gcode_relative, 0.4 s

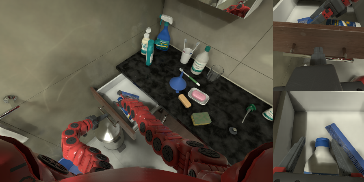R 652 139 42, 56 43 -71, 61 -79 0, 66. L 513 211 70, 64 -52 -57, -59 -81 8, 0. Camera 154 2 928, 54 1 -84, 2 -100 0

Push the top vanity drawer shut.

T1 G91 G1 X-5.2 Y-25.1 Z74.6 A-0.9 B0.9 C-0.6 S66.4
T2 G91 G1 X-0.5 Y0.2 Z0.2
